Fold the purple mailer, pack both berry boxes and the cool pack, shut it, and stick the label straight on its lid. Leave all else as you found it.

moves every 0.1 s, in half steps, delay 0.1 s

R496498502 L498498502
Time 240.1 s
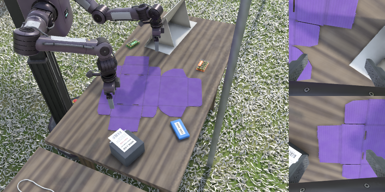C547 R453749479500600500500500600110e383653468 L507759596500600500500500600110e424723630

B498496497
B495487490
B489476482
B484465474
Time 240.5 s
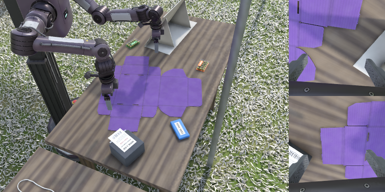C547 R449748475500600500502500600110e381653465 L506759590500600500502500600110e424723626

B481458469
B480455467
B480457467
B483462471
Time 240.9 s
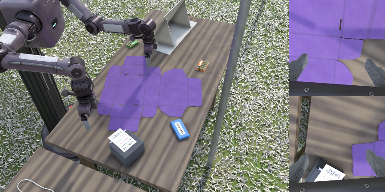C547 R427749445500600501512499599110e360653446 L495758555500600501512499599110e418723602

B487471478
B492481486
B497492494
hold
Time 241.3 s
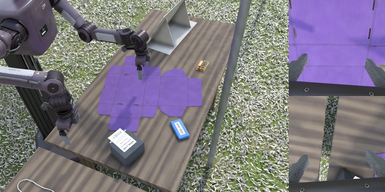C547 R412749430500600500518499598110e344653432 L487758535500600501518499598110e412723584

hold
hold
hold
hold
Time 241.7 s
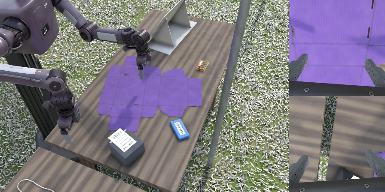C547 R414748431500600500518500598110e344653432 L488759537500600500518500598110e412723584

hold
hold
hold
hold
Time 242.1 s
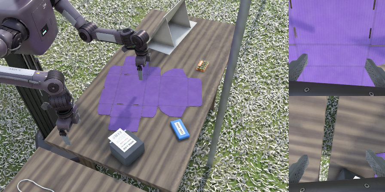C547 R413749430500600500518500598110e343653432 L487758536500600500518500598110e412723584

hold
L498496504500500498500
L503496508500498496500
L513494517501494492500
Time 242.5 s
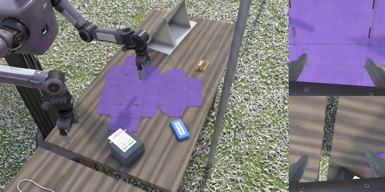C547 R413749431500600500518500598110e343653432 L488758536501600500518499598110e412723584

L520490523501490488500
L524488530503488484500
L528484536504486478500
L531478540502484476500
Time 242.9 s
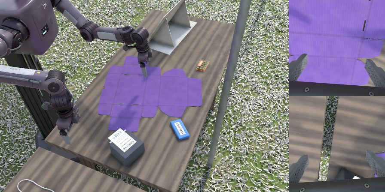C547 R413749431500600500518500598110e343653432 L493756541511599503510496599110e413724587

L533474544500484472500
L533470544500484468500e505510538
L529466544498484466500e505508542
L529448542497490458500e508508557
